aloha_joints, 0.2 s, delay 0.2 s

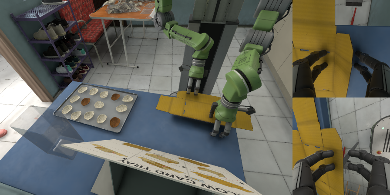R joints -47 -52 46 99 132 90 26, 326 -62 -4, 46 -2 -89, -89 5 -46, 31, tips 18 -23 130, 18 24 130, -18 23 130, -18 -23 131. L joints -19 6 36 58 136 126 -25, 511 46 14, -2 0 -100, 100 1 -2, 70, tips 18 42 145, 18 -44 145, -18 -45 145, -18 43 145. Torso joints 710. Base. Camera 901 -127 555, -65 -21 -73, -26 96 -5
[-0.332, 0.097, 0.631, 1.018, 2.372, 2.200, -0.433, 0.56, 0.018, 0.042, 0.145, 0.018, -0.044, 0.145, -0.018, -0.045, 0.145, -0.018, 0.043, 0.145, -0.820, -0.902, 0.799, 1.722, 2.308, 1.568, 0.449, 0.24, 0.018, -0.023, 0.130, 0.018, 0.024, 0.130, -0.018, 0.023, 0.130, -0.018, -0.023, 0.131, 0.710, 0.000, 0.000, 0.000]

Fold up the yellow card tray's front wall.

[-0.337, 0.081, 0.610, 1.041, 2.394, 2.151, -0.396, 0.54, 0.018, 0.042, 0.145, 0.018, -0.042, 0.147, -0.018, -0.039, 0.147, -0.018, 0.044, 0.146, -0.811, -0.895, 0.799, 1.716, 2.313, 1.566, 0.440, 0.24, 0.018, -0.023, 0.131, 0.018, 0.023, 0.130, -0.018, 0.023, 0.130, -0.018, -0.023, 0.130, 0.709, 0.000, 0.000, 0.000]
